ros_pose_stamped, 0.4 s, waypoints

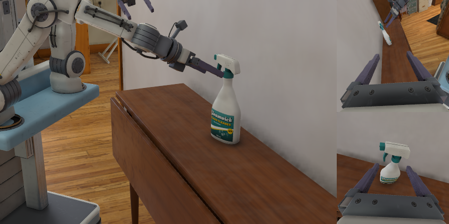R 893 44 230, 57 65 -50, 79 -60 12, 80. L 510 346 327, 68 -58 -44, -72 -65 -25, 80. Camera 1311 -1257 651, -36 85 -38, 92 39 1
right_pose: {position: {x: 0.8930, y: 0.0445, z: 0.2299}, orientation: {x: -0.763, y: -0.411, z: -0.469, w: 0.171}}
right_gripper: {position: 0.0800}
left_pose: {position: {x: 0.5095, y: 0.3458, z: 0.3269}, orientation: {x: 0.747, y: -0.400, z: 0.518, w: 0.113}}
left_gripper: {position: 0.0800}

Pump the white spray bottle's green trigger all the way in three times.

right_pose: {position: {x: 0.9296, y: 0.0856, z: 0.2003}, orientation: {x: -0.763, y: -0.407, z: -0.472, w: 0.171}}
left_pose: {position: {x: 0.5096, y: 0.3457, z: 0.3270}, orientation: {x: 0.747, y: -0.401, z: 0.518, w: 0.113}}
